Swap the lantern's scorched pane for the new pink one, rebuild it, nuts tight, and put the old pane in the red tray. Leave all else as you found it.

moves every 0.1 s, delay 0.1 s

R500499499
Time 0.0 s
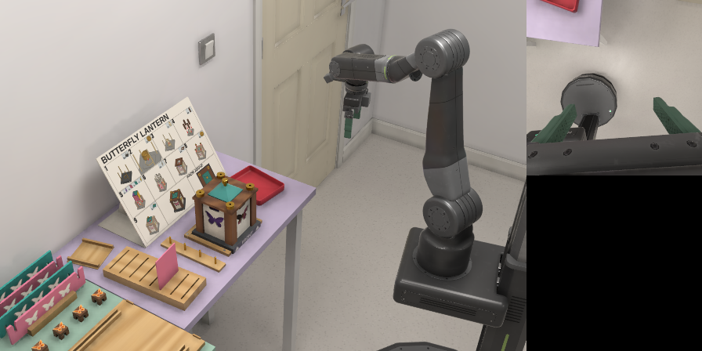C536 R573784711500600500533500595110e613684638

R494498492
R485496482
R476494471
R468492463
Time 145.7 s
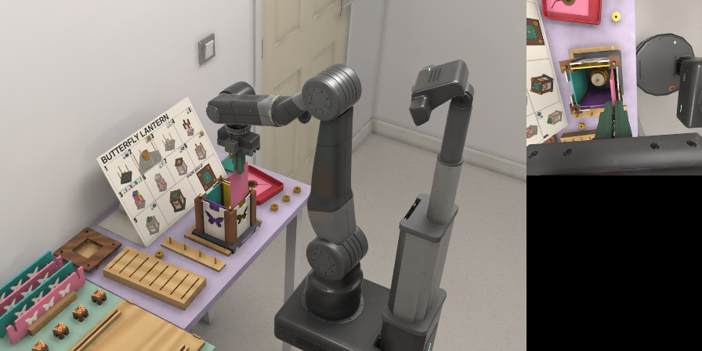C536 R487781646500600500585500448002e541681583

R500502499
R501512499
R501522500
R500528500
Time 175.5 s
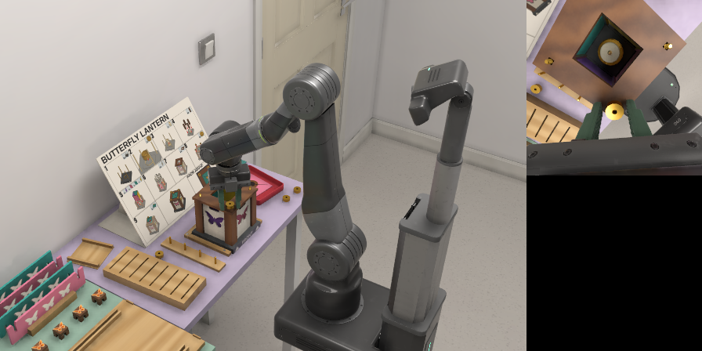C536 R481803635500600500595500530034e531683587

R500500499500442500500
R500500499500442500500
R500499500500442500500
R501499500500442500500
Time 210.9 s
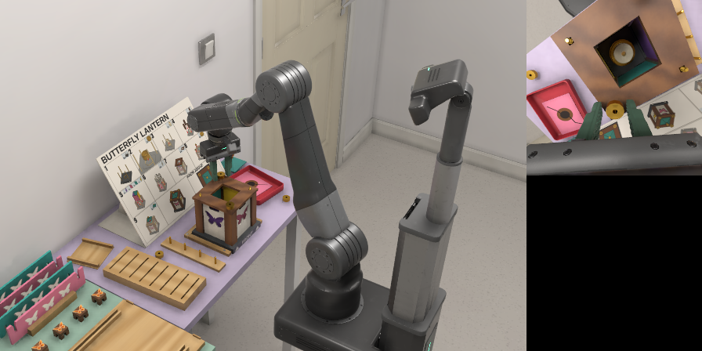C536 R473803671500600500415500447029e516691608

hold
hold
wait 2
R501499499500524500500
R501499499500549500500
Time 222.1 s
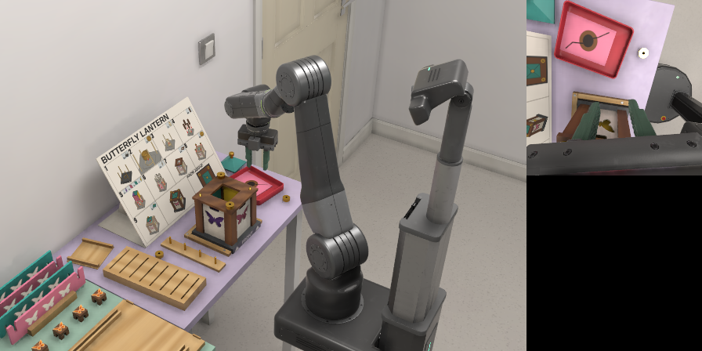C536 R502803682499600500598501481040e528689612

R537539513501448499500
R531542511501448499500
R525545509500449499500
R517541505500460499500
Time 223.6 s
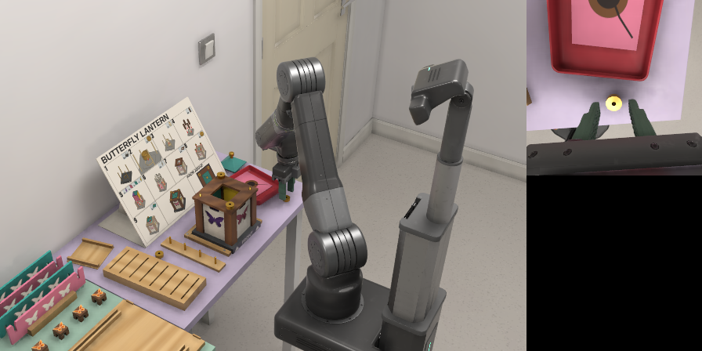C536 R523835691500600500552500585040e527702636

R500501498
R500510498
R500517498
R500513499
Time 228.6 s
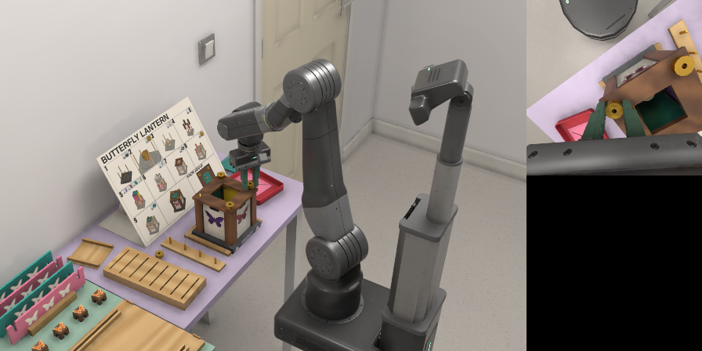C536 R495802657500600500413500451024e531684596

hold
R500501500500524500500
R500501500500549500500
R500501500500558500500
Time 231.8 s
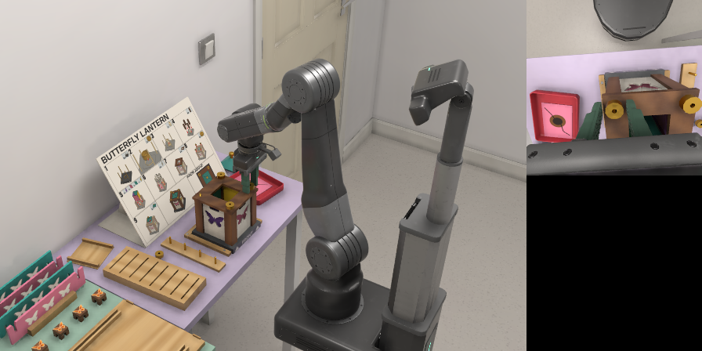C536 R495803657500600500449500414034e530684596

R501499499500496500500
R501499499500475500500
R500500499501454500500
R500500499501444500500
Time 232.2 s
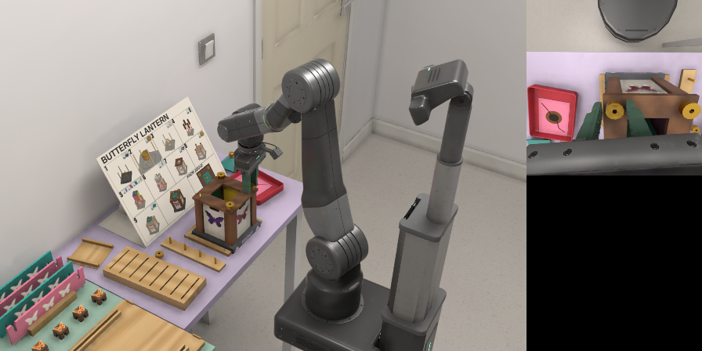C536 R495803657500600500464500407034e531684596

R500499499500442500500
R501499500500442500500
R501500500500442500500
R500500499500442499500
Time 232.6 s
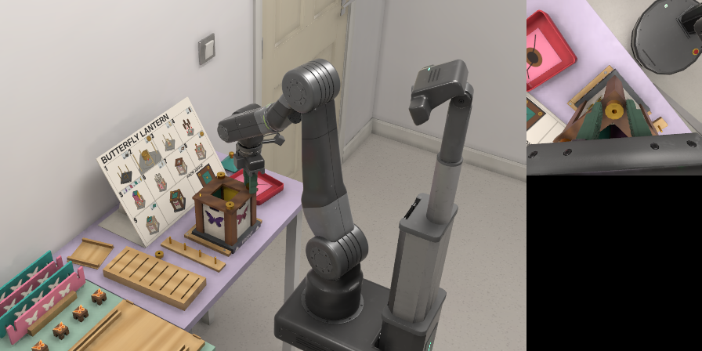C536 R495803657500600500548500412034e531684596

R500499499500443499500
R500499499500443500500
R500499500500442500500
R501500500500442500500
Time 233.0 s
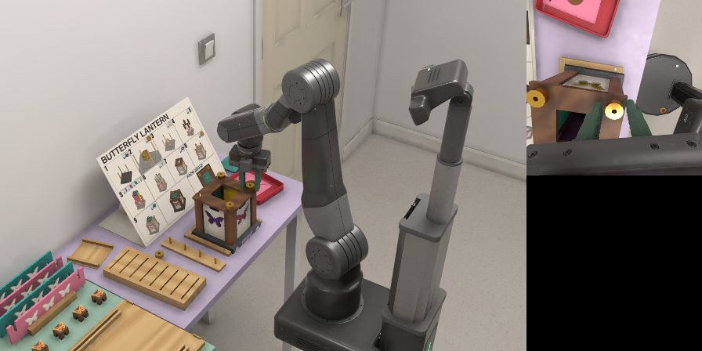C536 R495803657500600500598500481034e531684596

R501500499500442500500
R500500499500442500500
R500499499500442500500
R500499499501442500500
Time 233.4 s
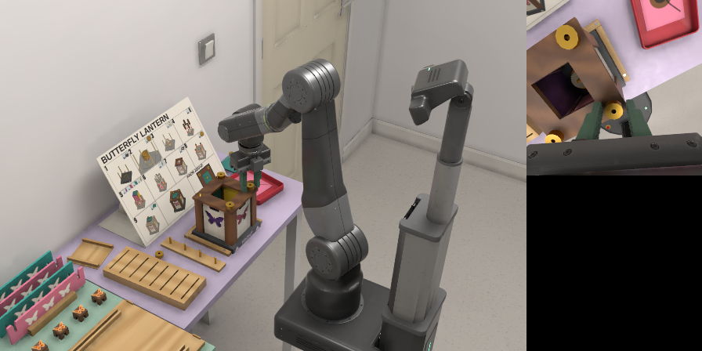C536 R495803657500600500577500564034e531684596

R500499499501443500500
R501500499500443499500
R501500500500442499500
R500499500500442500500
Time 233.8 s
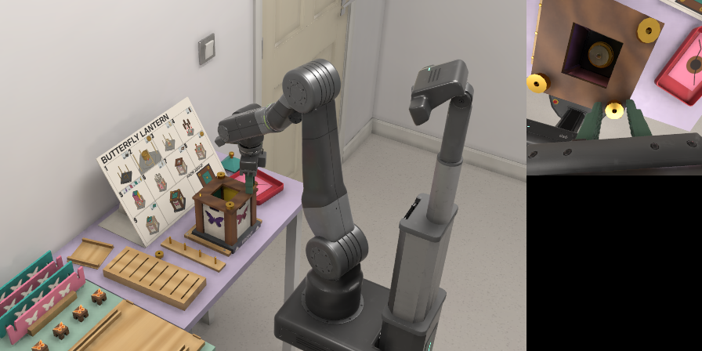C536 R495803657500600500499500600034e531684596

R500499499500442500500
R500500499501442500500
R500500499501442500500
R501499499500442500500
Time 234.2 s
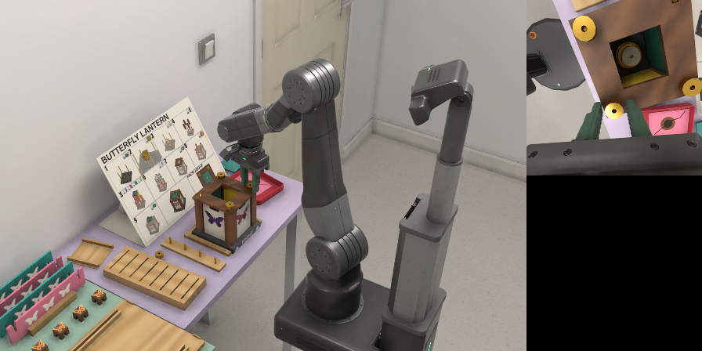C536 R495803657500600500422500562034e531684596

R501499500500442500500
R500499500500443500500
R500500499500447500466
R500500499500467500500
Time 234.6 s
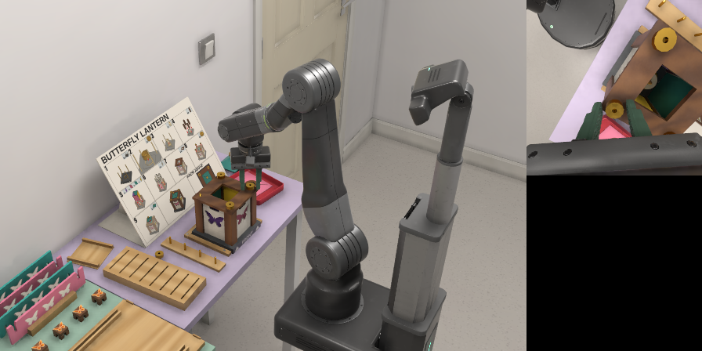C536 R495803657500600500402500479034e531684596

R501500499500488500500
hold
hold
R500499500
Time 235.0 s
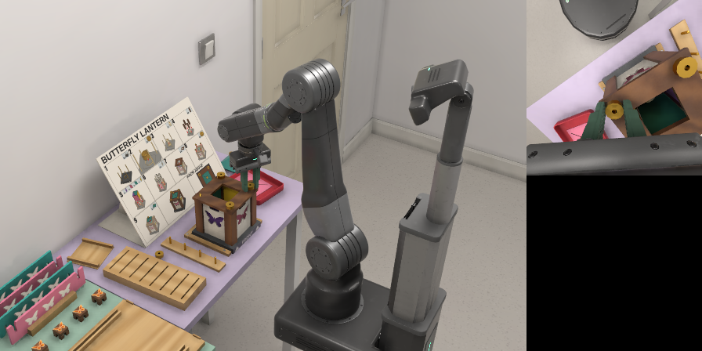C536 R495803657500600500413500451024e531684596

hold
hold
R500499500501525500500
R500499500500550500500
R500499500500557500500
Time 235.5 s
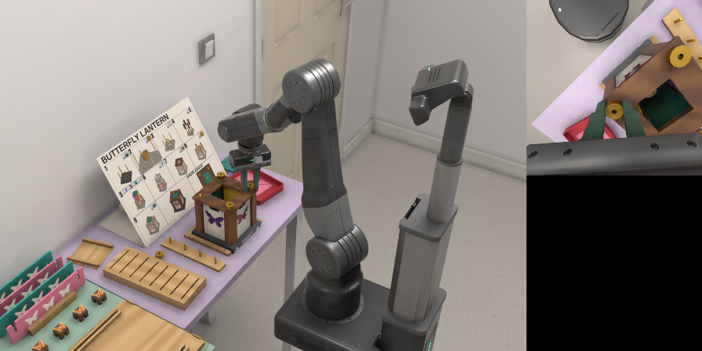C536 R495803657500600500403500475024e531684596

R500499500500557500500
R500499500500558500500
R501499500500558500500
R501499500500558500500
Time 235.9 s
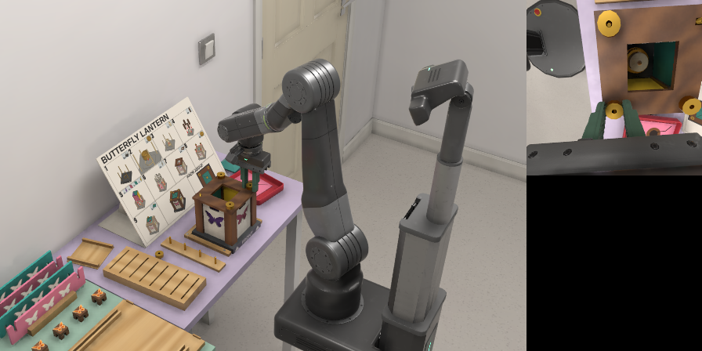C536 R495803657500600500419500559024e531684596

R501499500500558500500
R501499500500558500500
R501499500500558500500
R501499500500557500500
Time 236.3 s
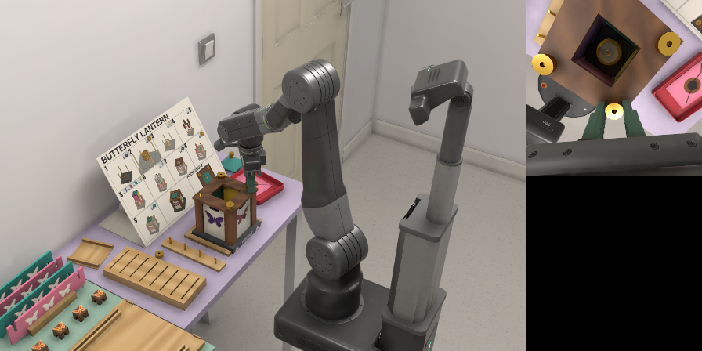C536 R495803657500600500484500599024e531684596

R501499500500557500500
R501499500500558500500
R501499500500558501500
R501499500500558501500
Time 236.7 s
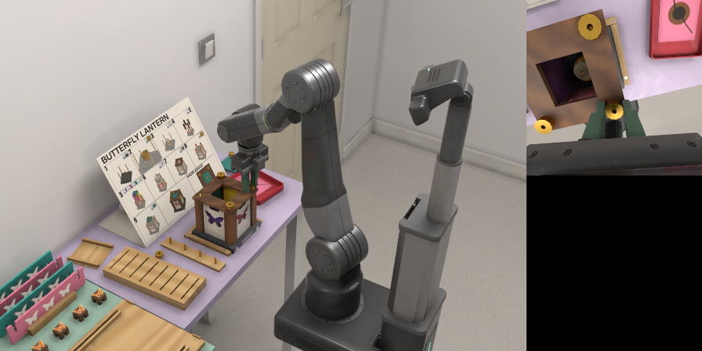C536 R495803657500600500574500567024e531684596

R501499499500558500500
R501499499500558500500
R501499499500558500500
R501499499500558501500
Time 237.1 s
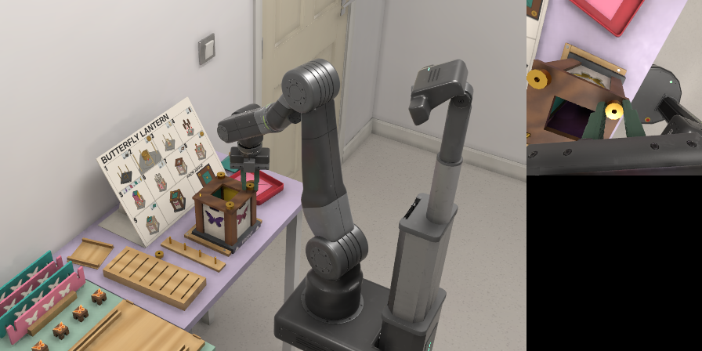C536 R495803657500600500599500485024e531684596

R500499500500558501500
R500500500500558500500
R500500500500558500500
R500500500500557500500
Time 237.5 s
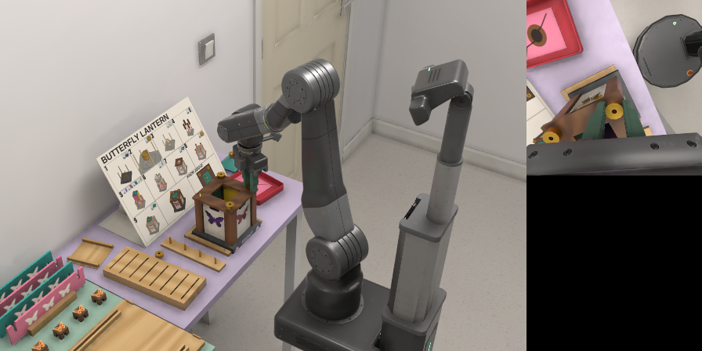C536 R495803657500600500551500414024e530684596

R500500500500557500500
R500500500500558500500
R500500500500554500510
R500500500500533500500
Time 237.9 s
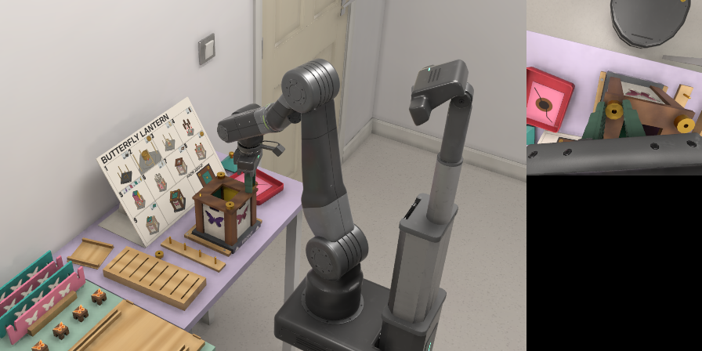C536 R495803657500600500467500406024e530684596

R500500500500512500500
hold
hold
R501499499
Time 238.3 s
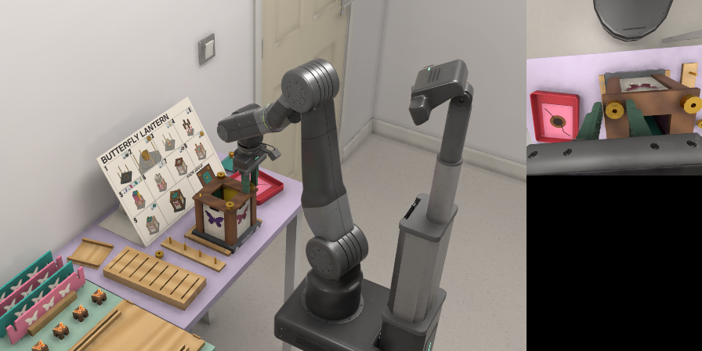C536 R495803657500600500448500414034e530684597

R501499499500495500500
R500499499500475500500
R500500499500454500500
R500500499500444500500
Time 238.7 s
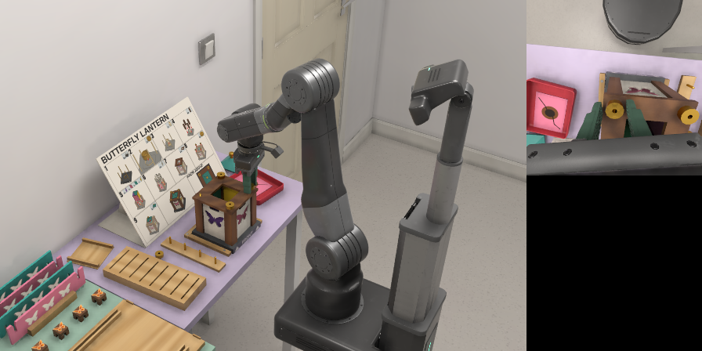C536 R495803657501600500473500404034e530684596

R501499499500442500500
R501499499500442500500
R500500499500442500500
R500500500500442500500
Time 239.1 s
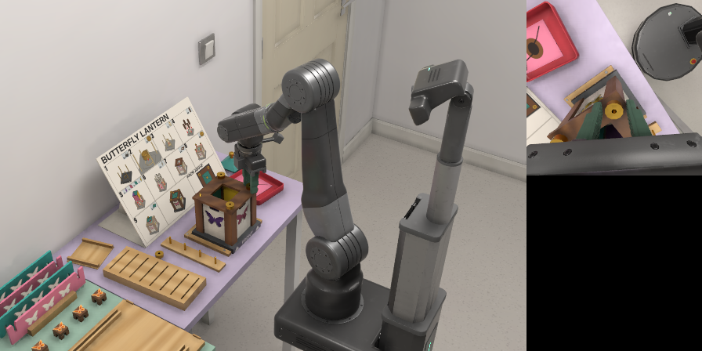C536 R495803657501600500557500418034e531684596

R500499500500442500500
R500499499500443500500
R501499499500443500500
R501500499500442500500
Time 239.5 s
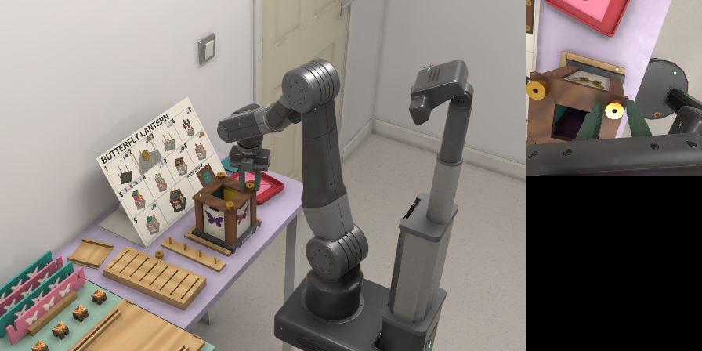C536 R495803657500600500600500492034e531684596

R500500500500442500500
R500499500500442500500
R500499499500442500500
R500499499501442500500
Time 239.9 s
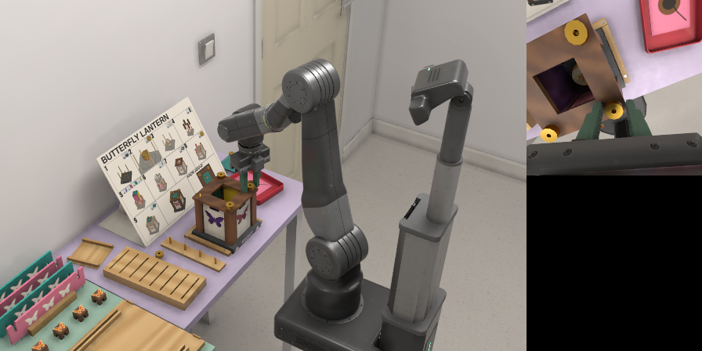C536 R495803657500600500569500572034e531684596

R501500499501442500500
R501500499500442499500
R500499500500443499500
R500499500500443500500
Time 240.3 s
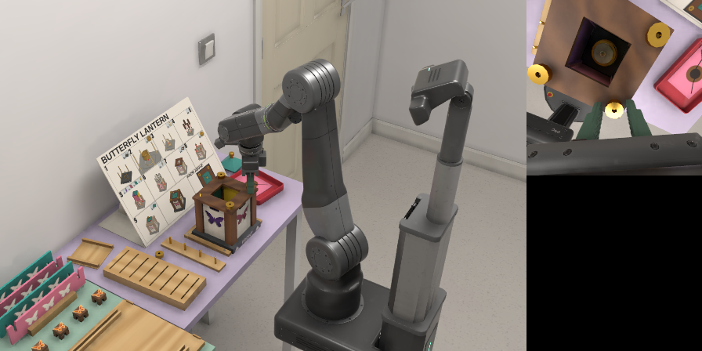C536 R495803657500600500488500599034e531684596

R501500499500442500500
R500500499500442500500
R500499499501442500500
R500499499501442500500
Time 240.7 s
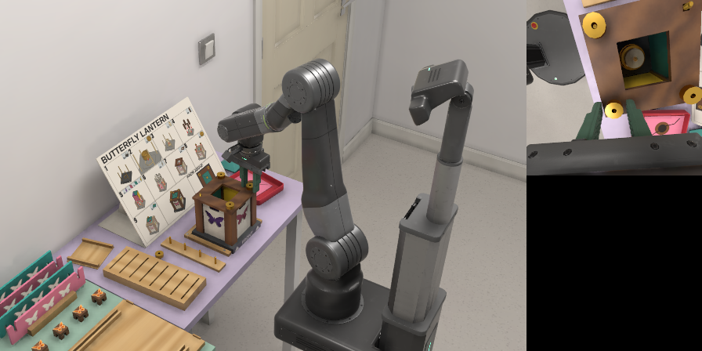C536 R495803657500600500415500553034e531684596

R501499499500442500500
R500500500500442500500
R500500500500447500467
R500499499500467500500
